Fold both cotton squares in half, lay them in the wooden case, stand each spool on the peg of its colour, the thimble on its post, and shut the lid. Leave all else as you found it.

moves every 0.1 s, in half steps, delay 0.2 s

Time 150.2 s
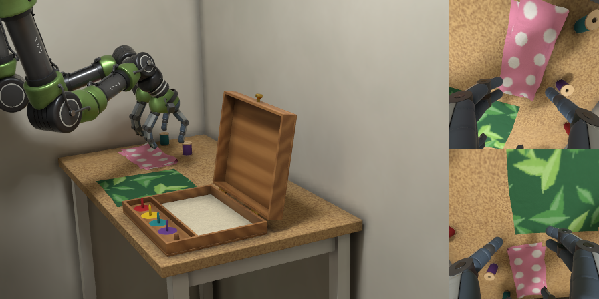C517 R450644762500600501409501458070t500456646i512542647m488543646e390601681 L436644797500600500581500559069t500544646i512458646m488458646e340604761

R484500363497502501500 L479500372499520502500
R486500368 L479500376499520502500
R485500377497504501500 L482500384497518501500
R487500400 L486498407498514499500
R491500427500502500500 L488500433498510499500
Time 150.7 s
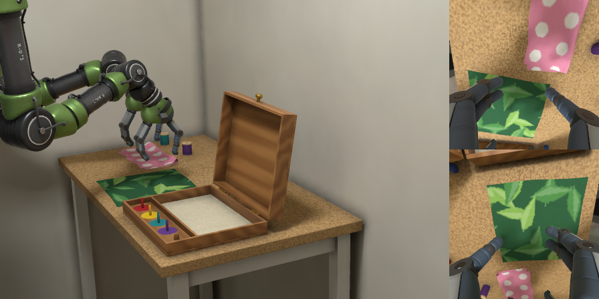C517 R448644733500600501409501460070t500456646i512543647m488543646e378605660 L432644770500600501589500546069t500544646i512458646m488457646e332605758

R495500459 L494498461
L496498482
L498498495500502500500
R498498499
hold
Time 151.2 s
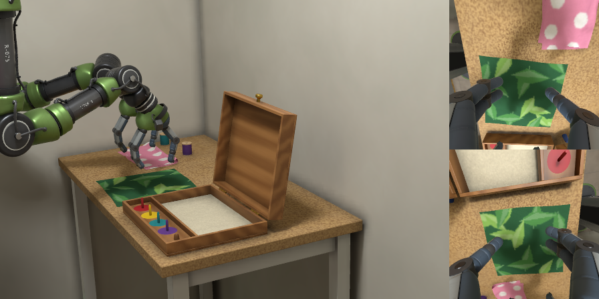C517 R446644718500600501408500461070t500456646i512543647m488543646e369604652 L430644756500600500592500539069t500544646i512458646m488457646e330605757

hold
R496514498 L497514501
R496532498 L496532500
R496560500 L496562500
R494580499498500499500 L495584497498498499500
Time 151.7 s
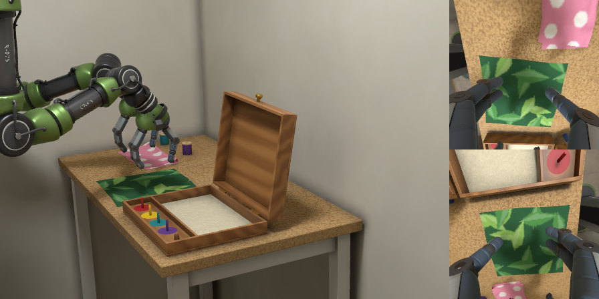C517 R446645718500600501408500461070t500456646i512543647m488543646e369604652 L430644756500600500592500539069t500544646i512458646m488457646e330605757

R494588499 L495592497
R495582497 L495586497
R496564498 L496566500500500500500
R498544499 L496546500
R498524499 L498524499
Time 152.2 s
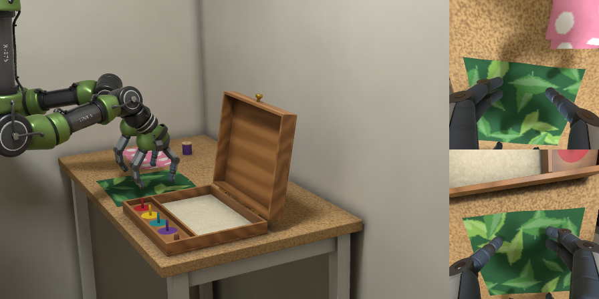C517 R446660718500600500408500461070t500456646i512543647m488543646e368604650 L430660756500600499592500539069t500544646i512458646m488457646e327605757

R498510499 L498510499
hold
L498504499
hold
Lt500501500m500500501
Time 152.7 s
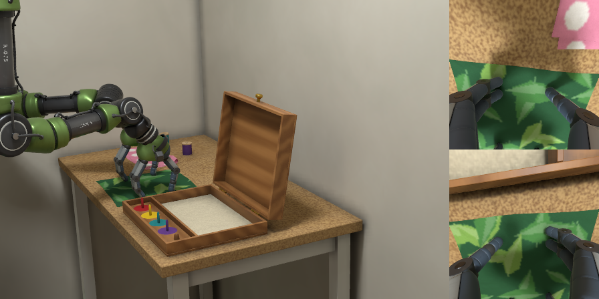C517 R445665718500600500408500461069t500456646i512542646m488543646e368604651 L429665756500600500592500539069t500544645i512457646m488457646e328605757

Rt500508500i500491500m500491500 Lt500492500i500509500m500509500
R497502501t500512500i500488500m500488500 L499504497t500488500i500512500m500512500
Rt500505500i500495500m500495500 Lt500495500i500505500m500505500
R499504502t500505500i500495500m500495500 Lt500495500i500505500m500505500
Rt500505500i500495500m500495500 Lt500495500i500505500m500505500
hold
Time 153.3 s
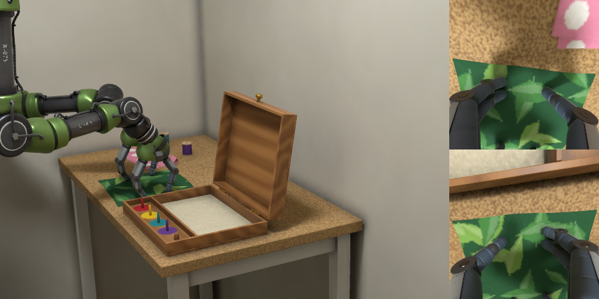C517 R445665718500600500408500461057t500463646i512537647m488537646e368604651 L430665756500600500592500539058t500538646i512463646m488463646e328605757

Rt500505500
Rt500506500i500495500m500495500 Lt500495500i500505500m500505500
Rm500495500 Lt500495500m500505500
Rt500506500i500495500 Lt500495500i500505500
Rt500506499i500499500m500495500 Lt500494500i500505500m500505500
Rt500506499i500501500m500495500 Lt500499500i500505500m500505500
R498504499t500506499m500495500 Li500505500m500505500
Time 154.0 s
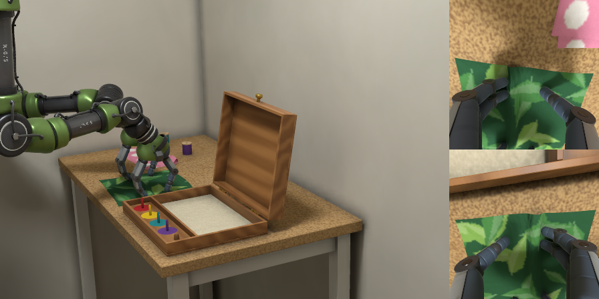C517 R445665718500600500408500461049t500468646i512536647m488533647e368604651 L430665756500600500592500539051t500534646i512466647m488467647e328605757

Rt500505500i500501500m500495500 Li500505500m500505500
Rt500504500 Li500505500m500505500
Rt500504500m500495500 Li500505500m500505500
Rt500505500m500499500 Li500505500m500506500
Li500505500
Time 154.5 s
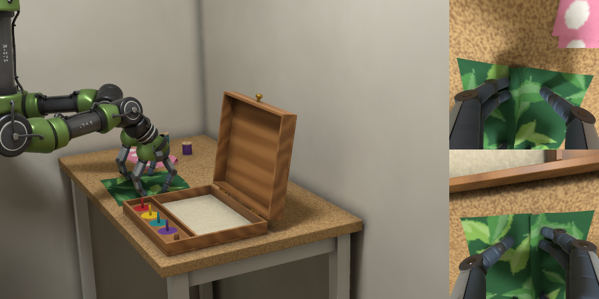C517 R445665718500600500408500461041t500476645i512535646m488531647e368604651 L429665755500600500592500539048t500535646i512469647m488471647e328605757

Rt500505500 Li500506500m500501500
Rt500505500m500499500 Li500506500
Rt500505500m500499500 Li500506500
Rt500506500m500499500
Rt500506500 Lt500494499i500505499m500505499
Rt500507499 Lt500485496i500512497m500512497
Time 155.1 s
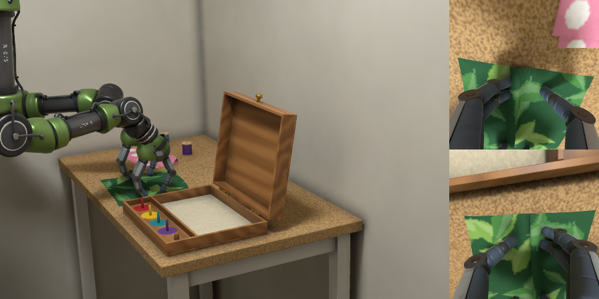C517 R446665719500600500408500461036t500481646i512536646m488532647e368604651 L429665755500600499592500539046t500534646i512472647m488471647e328605757

Rt500507499 Lt500476492i500519494m500518494
Rt500508499 Lt500478492i500522493m500518494
Lt500484495i500517495m500514496
Rt500508499 Lt500508506i500494504m500494504
Rt500508499 Lt500509508i500494506m500494506
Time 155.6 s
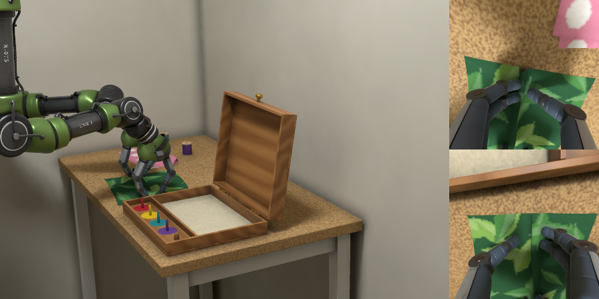C517 R446665719501600500408501461032t500485647i512536646m488532647e368604651 L430666756500600500592500539004t500511638i512490641m488489642e328605757

Rt500508499 Lt500507506i500495505m500496505
Rt500508499 Lt500500502i500500502
Rt500508499 Lt500498501i500503501m500503501
R500500500500500500500t500508499 L500500500t500497501i500504501m500504501
R498500499t500505498i500498500m500498500 Lt500496500m500505500
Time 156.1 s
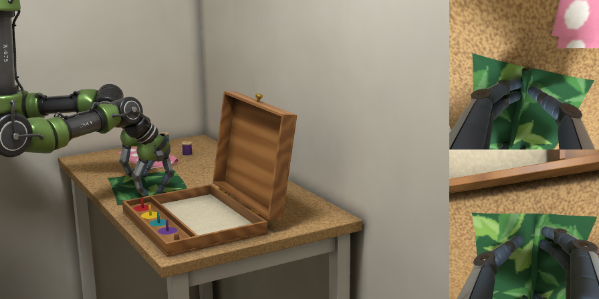C517 R446665719501600500408501461026t500491647i512536646m488532647e368604651 L430665756500600500592500539010t500515645i512488646m488488646e328605757

Rt500505497i500496500m500496500 Lt500495500i500506500m500506500
Rt500503498 Lt500495500i500507499m500507499
Lt500495500i500502499m500506499
Rt500507497i500493499m500493499 Lt500495500m500506500
R498502499t500515491i500486497m500486496 L500506500501500498500t500495500m500505500
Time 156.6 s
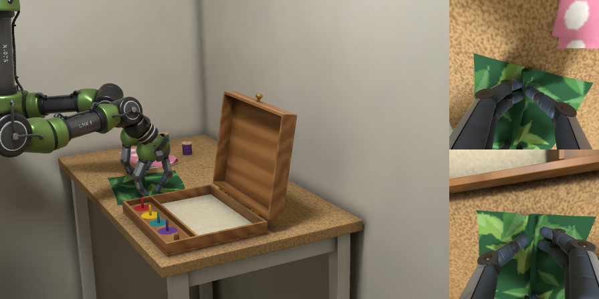C517 R446665719501600500408501461016t500498644i512533647m488529647e368604651 L429665755500600500592500539000t500509646i512491648m488494647e328605757

R496506500499500502500t500519488i500482496m500482495 L498508499t500495500m500503500
Rt500515490i500485496m500485495 L498510499t500496498i500502499m500504498
R498504499t500509496i500490498 Lt500488494i500510497m500512495
Rt500506497m500489497 Lt500480488i500516493m500518491
Ri500492498 Lt500477486i500518491m500522489
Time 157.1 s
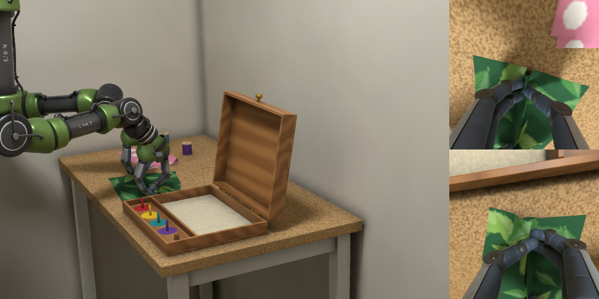C517 R445666719500600500408500461000t500512636i512519644m488518644e368604651 L430665756501600500592499539000t500507646i512491647m488494648e328605757

Rt500506496
Ri500491497m500488496 Lm500521490
R500498500 L500504500
R500486500 L500492500
R500468500 L500474500
R500446500 L500450500
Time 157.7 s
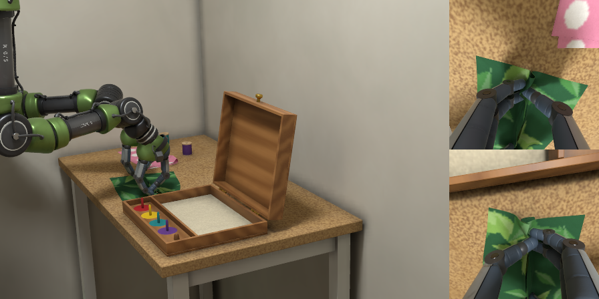C517 R445665719500600500408500461000t500512638i512517644m488517644e369604651 L430665756501600500592500539000t500505645i512494646m488495647e328605757

R498432499 L498432499
R496434498 L496432500
R496446498 L496444500
R498466499 L497466501
L500484500
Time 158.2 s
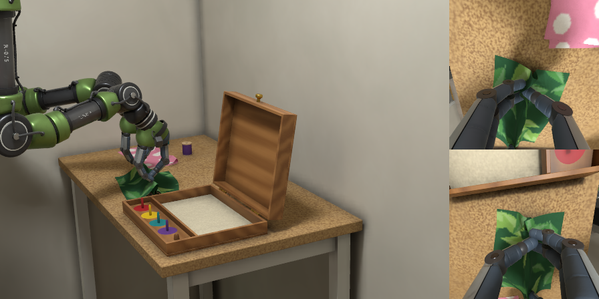C517 R446654719500600500408500461000t500512638i512516644m488516644e368604651 L430655756501600500592499539000t500505645i512494646m488495647e327605757

hold
hold
hold
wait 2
R497500501
R496500503 L497500501
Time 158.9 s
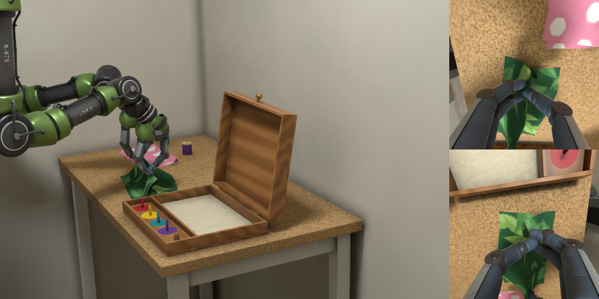C517 R446651719500600500408500461000t500512638i512516644m488516644e369604651 L430652756500600500592500539000t500505645i512494646m488495647e328605757

hold
L497500501
hold
hold
hold
R500484500 L495484497
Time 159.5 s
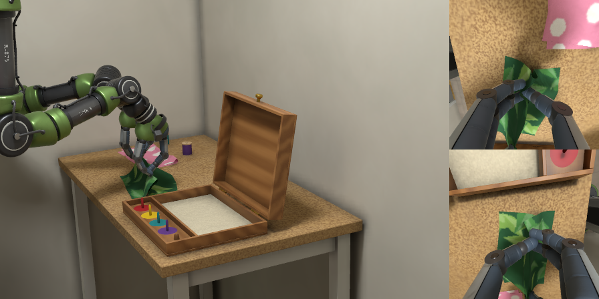C517 R445652719500600500408500461000t500512638i512516644m488516644e369604651 L430652756500600500592500539000t500505645i512494646m488495647e328605757

R498466499 L488464496
R496438498 L483436493
R493420496 L480420492
R495422497 L481420490
R496436498 L484436492
R499462497 L489460494
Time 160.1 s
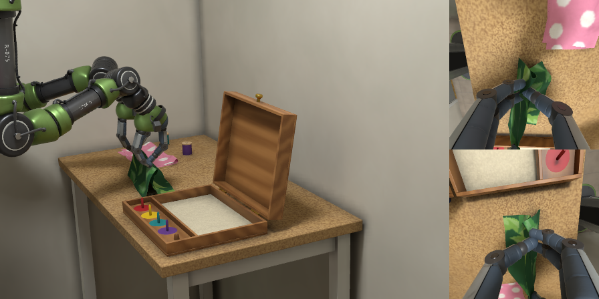C517 R445643719500600500408500461000t500512638i512516644m488516644e369604651 L428644755501600500592499539000t500505645i512494646m488495647e327605757

R499484497 L496482498
R504508500 L504508502
R511526506 L511526506
R526544511 L524544510
R538554518 L539554516
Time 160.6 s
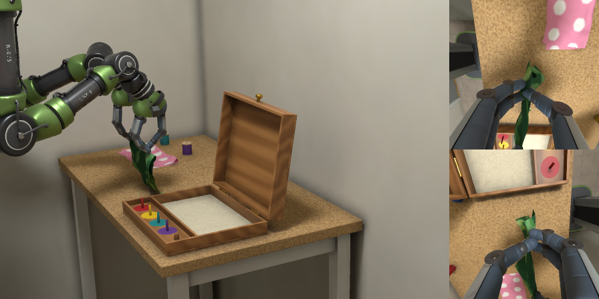C517 R445636718500600500408500461000t500512638i512516644m488516644e371604653 L426636754500600500592499539000t500505645i512494646m488495647e327605757

R551552522 L553552523
R561546525 L563546526
R567542528 L567542528
R567542528 L567542528
R563544526 L563544526
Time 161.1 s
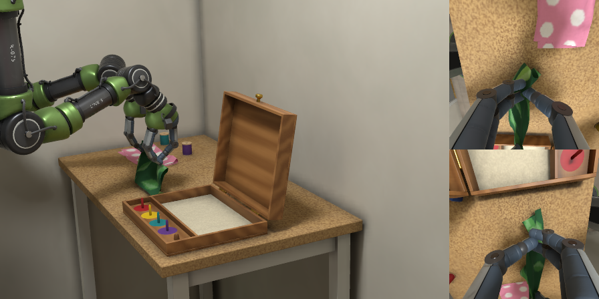C517 R453646722500600500408500461000t500512638i512516644m488516644e375605657 L434646758500600500592500539000t500505645i512494646m488495647e333605757

R561548525 L560546527
R559552524 L557552525
R555554524 L555554524
R546548520 L546548520
R535538516 L537538515i500516492m500520490
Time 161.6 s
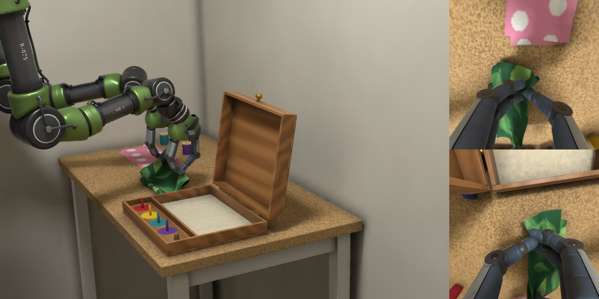C517 R467656728500600500408500461000t500512638i512516644m488516644e385604666 L448656764500600500592500539000t500505645i512494646m488495647e346603757

R520524508t500497500i500496499m500493498 L520524508t500487492i500509495m500512494
Rt500480506i500502502m500500501 Lt500504498i500495499m500495498
Rt500469508i500506503m500506503 Lt500516500i500485500m500484499
Rt500473507 Lt500519501i500483501m500482500
Rt500480503 Lt500516502m500485501
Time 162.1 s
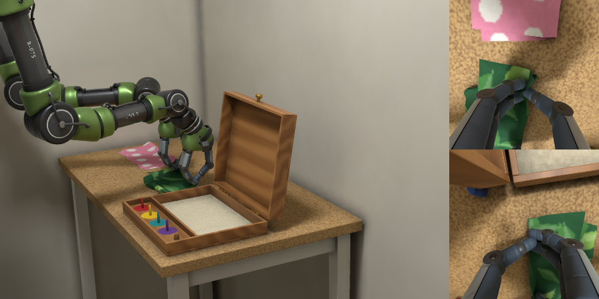C517 R475664731500600500408500461000t500508639i512516644m488514644e391603670 L456663767500600500592500539000t500506644i512494645m488495646e353601758

Rm500503500 Lt500507501i500494501m500493501
Rt500495500 Lt500501500m500498500
hold
hold
hold
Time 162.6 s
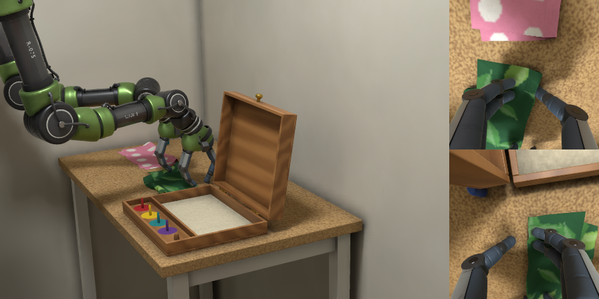C517 R475664731500600500408500461028t500477645i512521647m488522647e391603670 L456664767500600500592500539029t500524645i512478647m488478646e353601758

R498482504 L504486502
R496466503502502501500t500504500i500496500m500496500 L504474505498500499500t500496500i500504500m500503500
R486456493511508501500t500510500i500495500m500490500 L499460506495500493500t500492500i500508500m500507500
R473458479519518503500t500505500i500495500m500495500 L485456508490498488500t500492497i500507498m500506498
R459468463528526503500t500505500i500495500m500495500 L463464506484496478500t500498500i500503500m500502500
R453476455532532503500t500503500i500495500m500496500 L446474503480496474500t500497501i500504500m500504501
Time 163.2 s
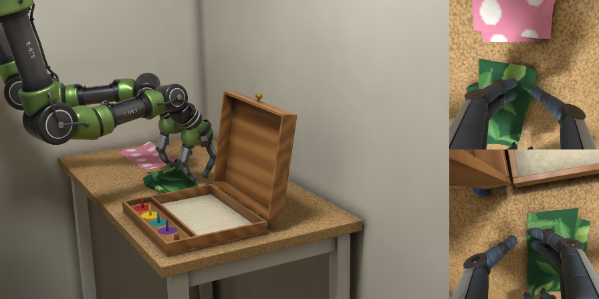C517 R474659731500600503407501463018t500483646i512518647m488517647e390603670 L456659767502600498592499539020t500518645i512482647m488482646e353601758

R449486451532532503500t500502500i500499500m500498500 L436486498479496471500t500499502m500502501
R446492452530530502500t500508497i500495498m500494498 L435492495482496475500t500497501i500504501m500504501
R447502459521522502500t500503499i500498499m500498499 L444502491487496482500t500495498i500504499m500504499
R453508469t500506497i500495498m500495498 L456506488t500487494i500510496m500510496
R469510482t500498501i500501501m500501501 L473508491t500499500i500501500m500502500
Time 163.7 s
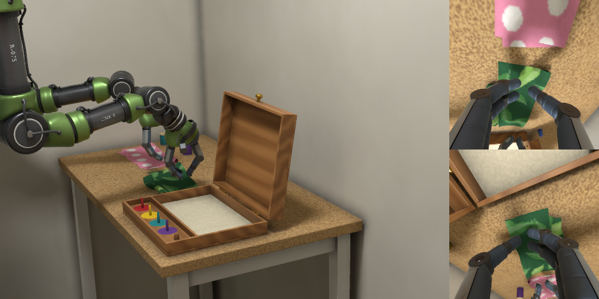C517 R464655722500597525401504484006t500489644i512513646m488511646e376605659 L446655767520597486589487543011t500514646i512487647m488486647e335605758

R484506492t500502500i500498500m500498500 Lt500503502i500498501m500499501
Rt500504499i500497499m500496499
Rt500497502i500500501m500502501
Rt500496502m500503501
Rt500495502
